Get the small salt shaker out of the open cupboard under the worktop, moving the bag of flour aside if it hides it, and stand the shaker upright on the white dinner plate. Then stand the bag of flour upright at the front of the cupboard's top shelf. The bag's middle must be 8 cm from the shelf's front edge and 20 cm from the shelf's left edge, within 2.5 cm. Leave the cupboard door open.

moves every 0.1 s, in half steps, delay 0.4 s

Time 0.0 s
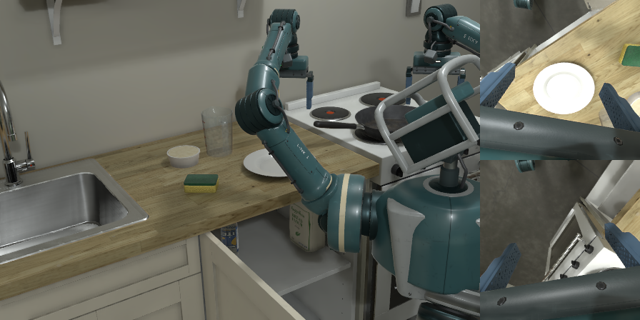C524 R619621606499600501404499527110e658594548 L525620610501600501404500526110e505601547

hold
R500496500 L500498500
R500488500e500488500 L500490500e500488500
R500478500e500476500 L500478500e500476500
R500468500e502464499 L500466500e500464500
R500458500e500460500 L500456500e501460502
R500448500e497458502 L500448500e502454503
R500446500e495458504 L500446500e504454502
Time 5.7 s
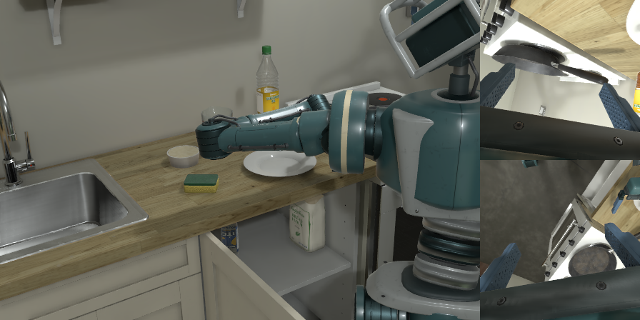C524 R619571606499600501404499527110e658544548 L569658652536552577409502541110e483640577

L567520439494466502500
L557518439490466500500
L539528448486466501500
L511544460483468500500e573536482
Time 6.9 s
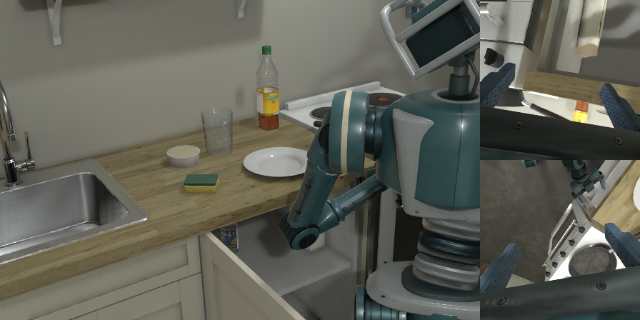C524 R619571606499600501404499527110e658544548 L584694630482560578403500477110e527687564

L457562502489484495500
L467548502492488496500
L478532501496492498500
L488516501497496500500
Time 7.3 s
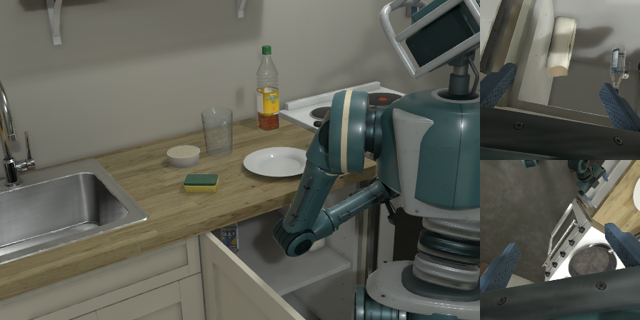C524 R619571606500600501404499527110e658544548 L573710630470567568408500460110e523687558

hold
hold
hold
L491514504501498502500
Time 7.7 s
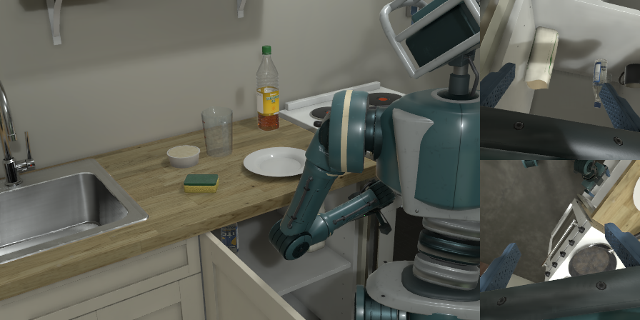C524 R619571606499600501404499527110e658544548 L567720630467571562412500453110e522687556

L479532508503498500500e486494501
L465552513504498502500e476492498
L454564516504496502500e476492495
L442570519505494504500e480492492
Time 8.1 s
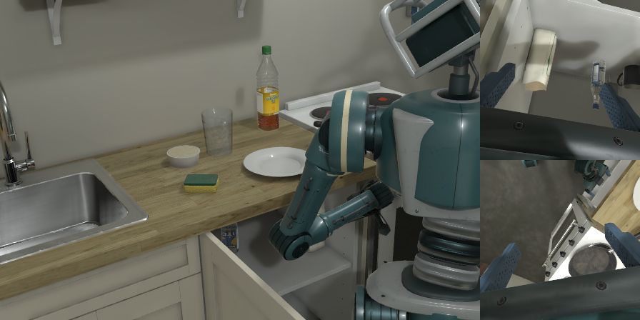C524 R619571606499600501404499527110e658544548 L567720630467571562412500453110e522687556

L432568522507492503500e481490494
L422564522508488504500e482492496
L418560520508486504500e486494498
L414554518506484505500e488494501
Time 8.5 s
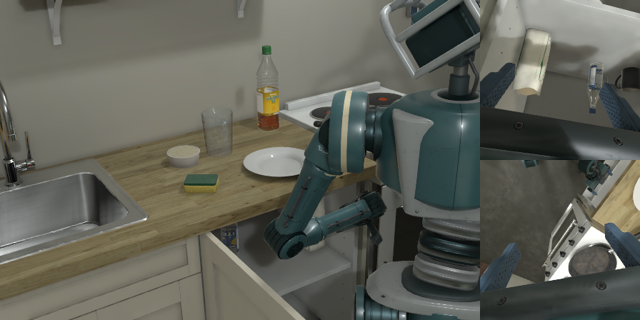C524 R619571606499600501404499527110e658544548 L560729633464569563413500451110e518685555

L408548517505484504500
L406542516505482504500
L405536515506480505500
L403530513506480505500
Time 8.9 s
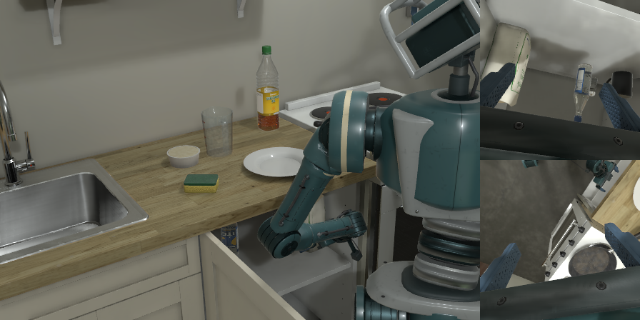C524 R619571606499600501404499527110e658544548 L542744638456564563418500443110e514684555

L403526513506478505500e496494515
L408520512505480506500
L421516510504482505500
L440512506502486503500
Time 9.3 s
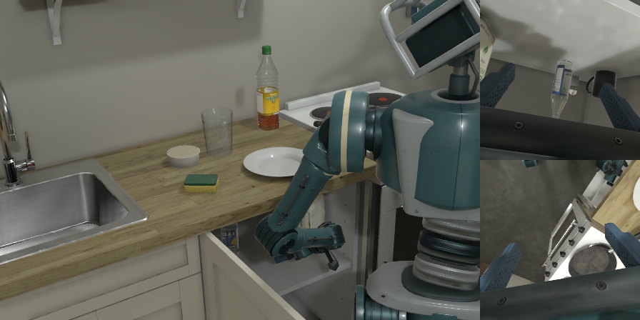C524 R619571606499600501404499527110e658544548 L522753641445559559427500432110e513683555

L459508505502490503500
L481504504
L494502502
hold
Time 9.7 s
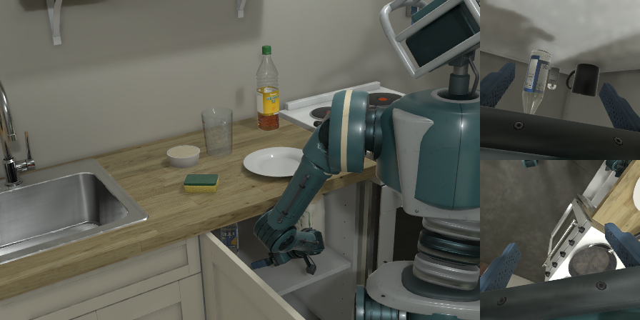C524 R619571606500600501404499527110e658544548 L505756643436556554436500423110e513682558

hold
hold
Le509508489
L500498500e524518475
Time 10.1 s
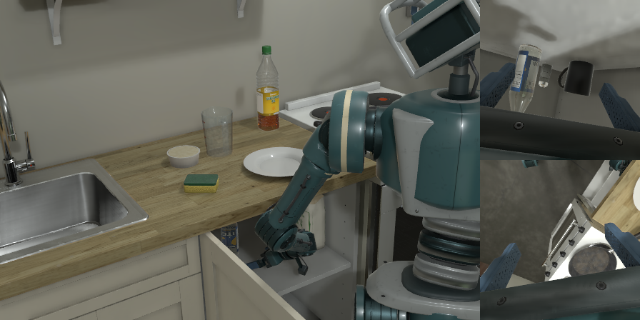C524 R619571606499600501404499527110e658544548 L500757643433554551439500421110e514682560

Le535522470
L498498501e542520472
Le544520476
L498498501e545520477
Le548518480
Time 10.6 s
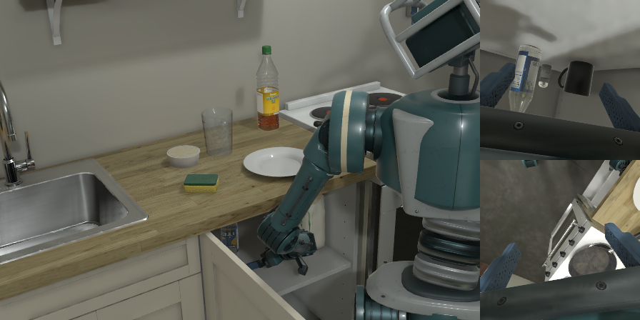C524 R619571606499600501404499527110e658544548 L500757643433554551439500421110e518685556

Le550516484
L500500500501500502500
hold
hold
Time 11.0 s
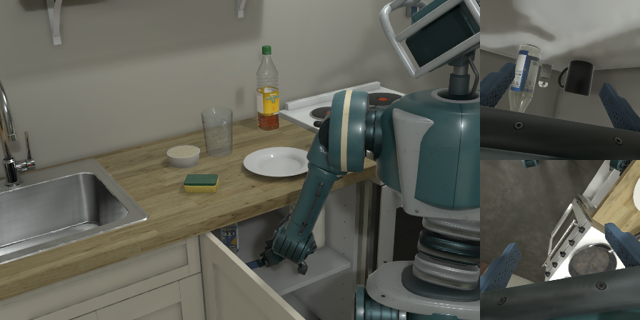C524 R619571606499600501404499527110e658544548 L500757643434555551439500421110e527689551

hold
Le512504496
Le525506494
L500498500e533508494
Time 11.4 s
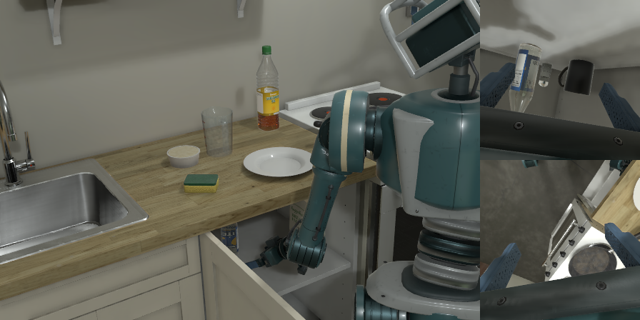C524 R619571606499600501404499527110e658544548 L500758643433554551439500421110e531690550

Le526504496
hold
hold
hold
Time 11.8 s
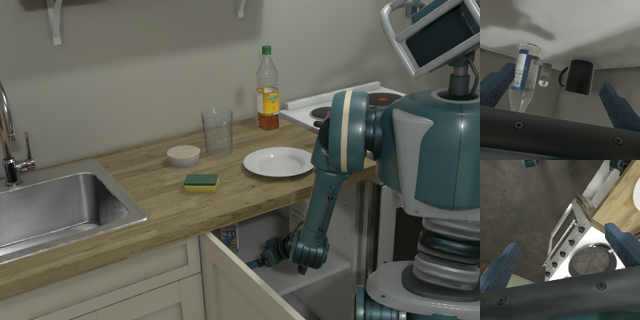C524 R619571606499600501404499527110e658544548 L500758643434554551439500421110e535691549

hold
R500502500
R500506500e500506500 Le500506497
R500508500e498510501
R500510500e498514501 L499500498
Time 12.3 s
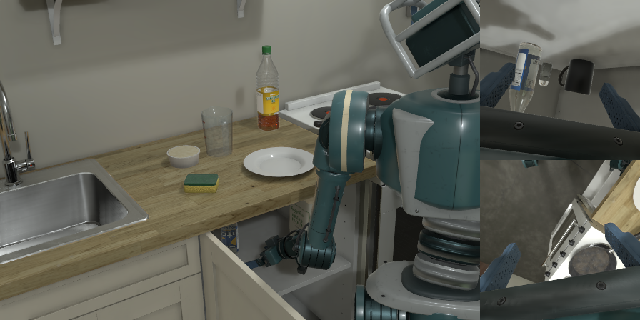C524 R619571606500600501404499527110e658544548 L500757643434554551439500421110e537691549

R500512500e498514501 Le497514492
R500516500e500516500 Le497516492
R500518500e500518500 Le499518491
R500522500e500522500 L500498500e499522491
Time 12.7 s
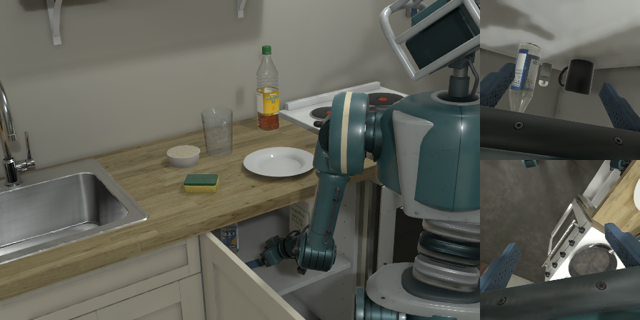C524 R619572606499600501404499527110e658545548 L500757643434554551439500421110e537692548

R500524500e500524500 Le497524490
R500526500e500526500 Le497526490
R500528500e500528500 Le497528490
R500530500e500532500 Le497530490
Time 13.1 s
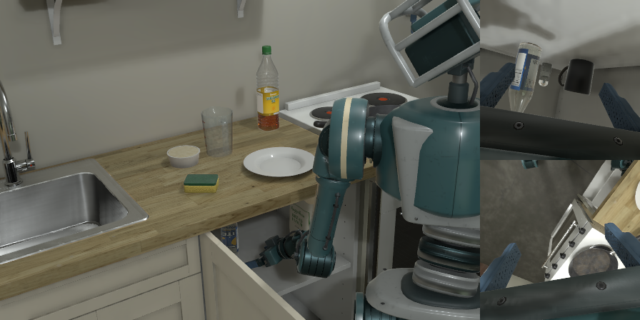C524 R619576606499600501404499527110e658548548 L500757643434554551439500421110e536696547

R500532500e500534500 Le496532491
R500534500e500536500 Le496534491
R500536500e500538500 Le496536491
R500538500e500540500 L498498501e496538491
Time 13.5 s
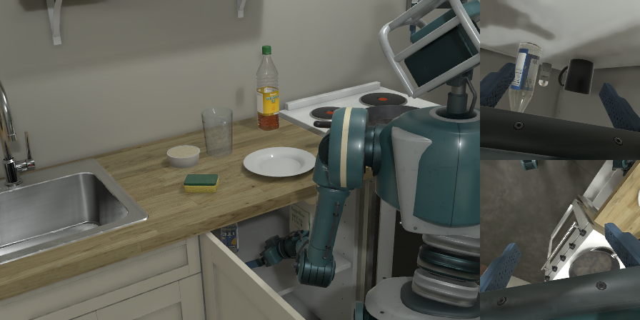C524 R619583606499600501404499527110e658555548 L500757643434554551439500421110e536703544

R500540500e500540500 L499498498e494538492
R500542500e500540500 L499498498e494540492
R500542500e500542500 Le495540494
R500544500e500542500 Le495542496
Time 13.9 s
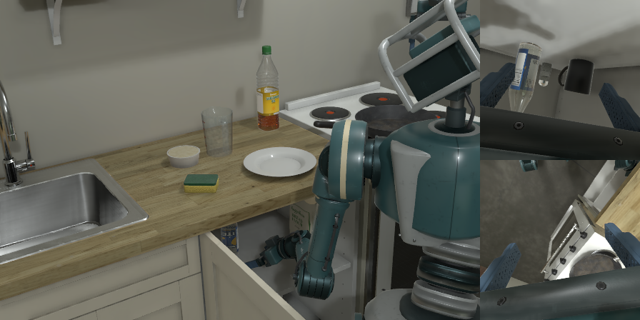C524 R619590606499600501404499527110e658563548 L500757643434555551439500421110e535710542

R500544500e502542499 Le496542498
R500546500e502542499 L500500500500498500500e494542499
R500546500e502542499 Le494542499
R500548500e502542499 L500500500e494542499
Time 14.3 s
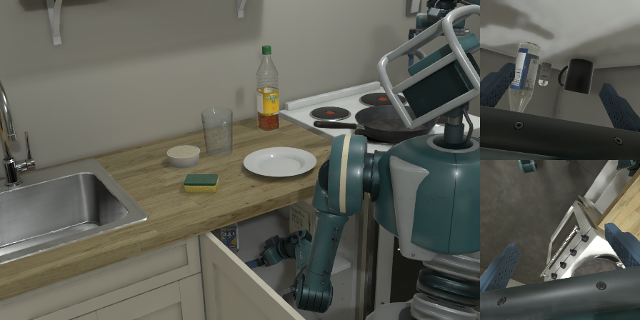C524 R619599606500600501404499527110e658572548 L500757643434555552439500421110e534718540

R500548500e503542500 Le494542499
R500544500e502542499 Le496542501
R500544500e500542500 Le495542504
R500542500e500542500 Le495542504
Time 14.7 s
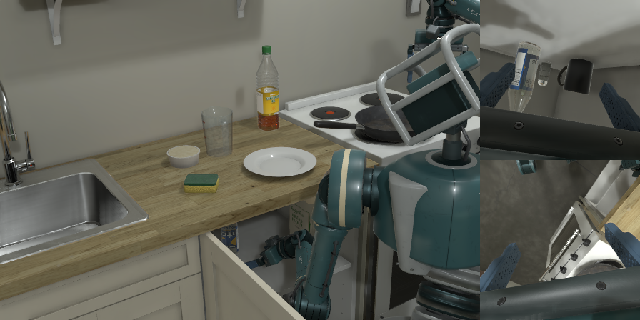C524 R619609606499600501404499527110e658581547 L500757643434555551439500421110e533727540

R500542500e500542500 Le495542504
R500540500e500542500 L497500500e495542506
R500542500e500542500 Le495542506
R500542500e500542500 Le494542509
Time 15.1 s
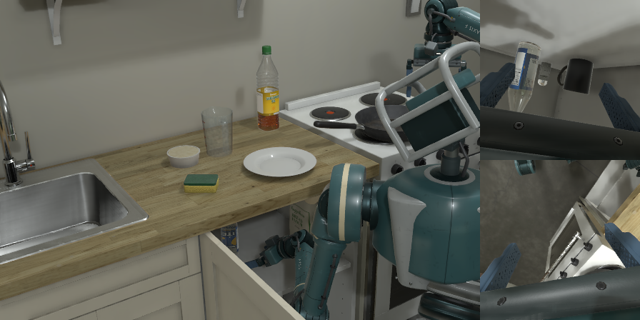C524 R619619606500600501404499527110e659590547 L500757643434555551439500421110e532736541

R500544500e500542500 Le495542511
R500542500e500542500 Le495542511
R500540500e500542500 Le497542512
R500540500e500542500 Le495542514
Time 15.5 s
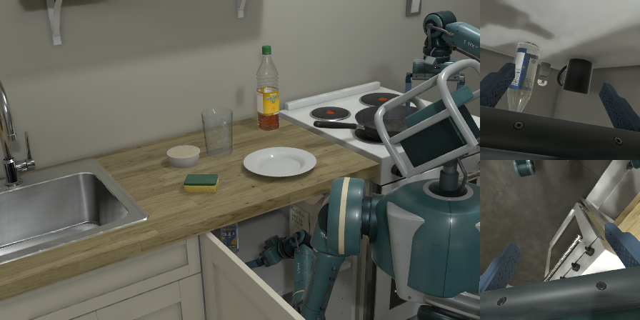C524 R619627606499600501404499527110e659598547 L500757643434555551439500421110e530745542

R500542500e500542500 Le493542515
R500542500e500542500 L500500500e494542516
R500542500e500542500 Le496542518
R500540500e500542500 Le494540519
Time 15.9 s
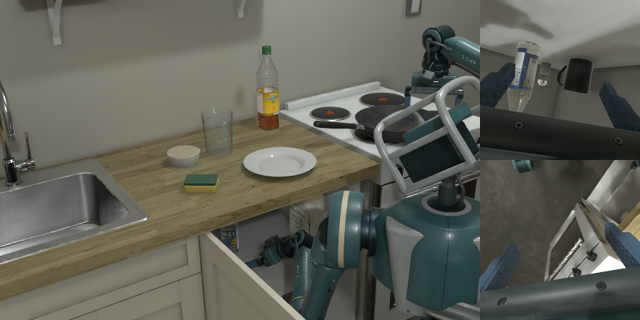C524 R619636606499600501404499527110e659607547 L500757643434555551439500421110e530753545

R500538500e498542501 L500500500e495540521
R500538500e498542501 Le495540521
R500536500e497542500 Le495540524
R500534500e496542501 L500500500e493538525
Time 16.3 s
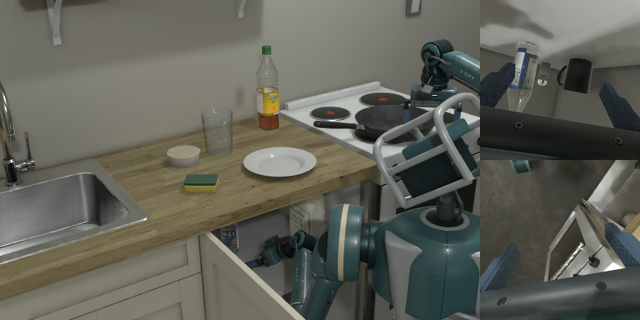C524 R619645606499600501404499527110e659616547 L500757643434555551439500421110e528762549

R500530500e497538502 L500502500e494534522
R500528500e498532501 Le494528519
R500528500e500528500 Le497524517
R500526500e500524500 Le497522517
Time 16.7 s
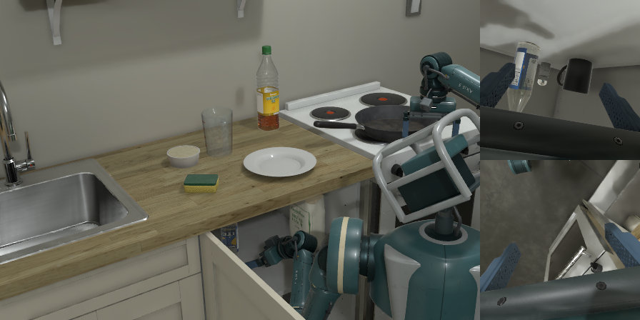C524 R619652606500600501404499527110e658625548 L500757643434555551439500421110e527770554

R500524500e500522500 L499502498e498520514
R500520500e500520500 L500500500501500502500e497516512
R500518500e500518500 L500502500e498514511
R500514500e500514500 Le498512511
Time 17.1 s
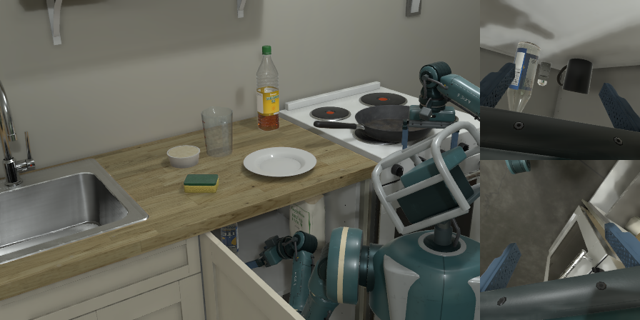C524 R619658606500600501404499527110e658631548 L500757643434555551439500421110e526775558

R500512500e500512500
R500510500e500508500
Re500506500
R500504500
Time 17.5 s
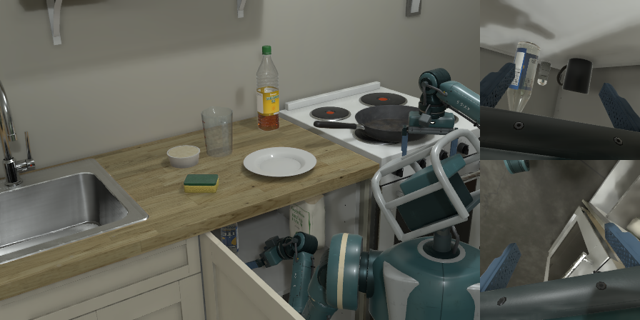C524 R619661606499600501404499527110e658634548 L500757643434554551439500421110e526778560

hold
hold
hold
L480496507
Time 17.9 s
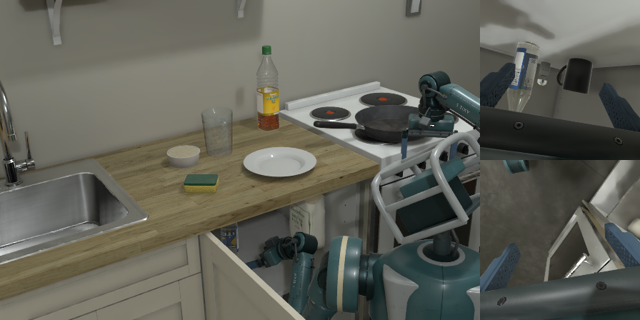C524 R619663606500600501404499527110e658636548 L500757643433554551439500421110e526779561

L459492512500498500500
L438486520
L429484524
L421482527501500502500
L421482527e463478517
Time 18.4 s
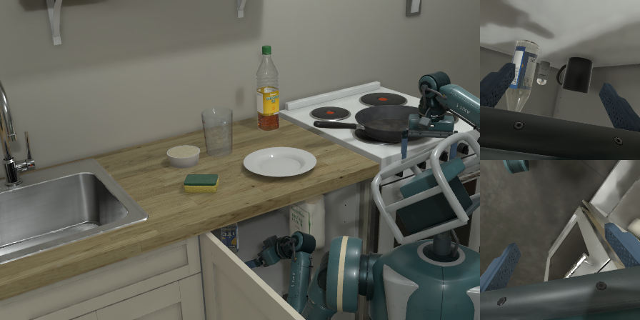C524 R619663606499600501404499527110e658636548 L496757645433554551439500421110e524779562

L419482528e462476520
L421482530e464476521
L422484532501500502500
L423482533503502500500
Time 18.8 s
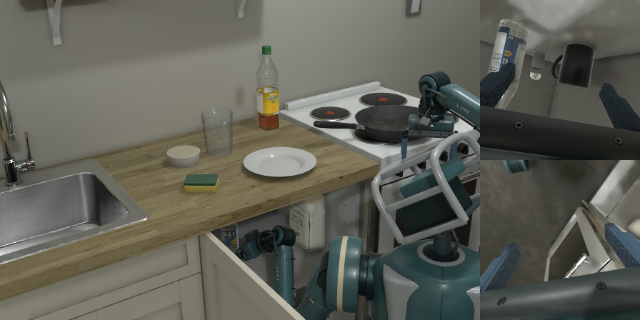C524 R619663606499600501404499527110e658636548 L480753650433554551439500420110e518775567

L425484539503504500500
L428484544501506502500
L434486552501508502500
L440490560501512502494
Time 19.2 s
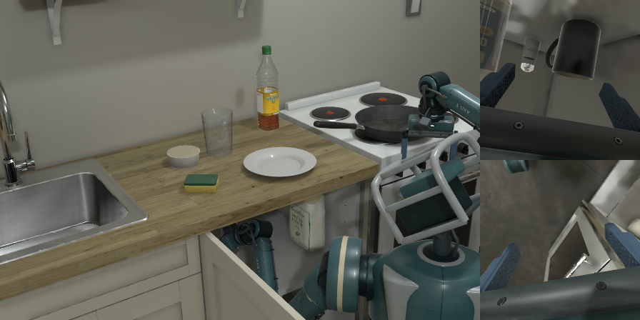C524 R619663606499600501404499527110e658636548 L463749656433553552439501421110e511769572

L450494571500516500500
L458498575499518498490
L466502579498520497500
L472506574495520496496
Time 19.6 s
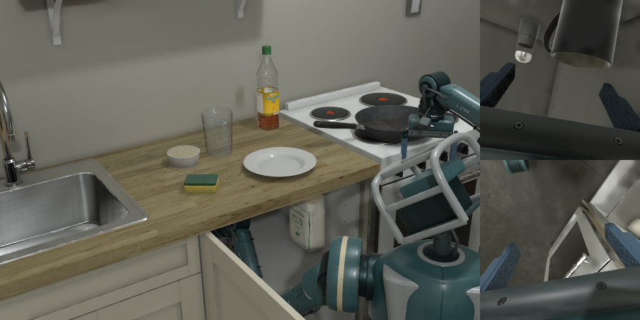C524 R619663606499600501404499527110e658636548 L451747665435553555436502423110e506764577

L480506561495516496500
L489504543496512498500
L496504522
hold
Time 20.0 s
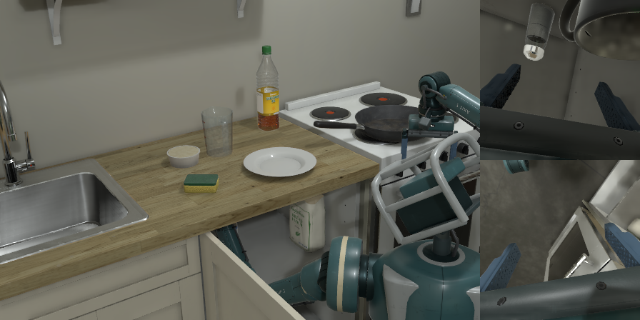C524 R619663606499600501404499527110e658636548 L441747683445555563425502433094e500751588

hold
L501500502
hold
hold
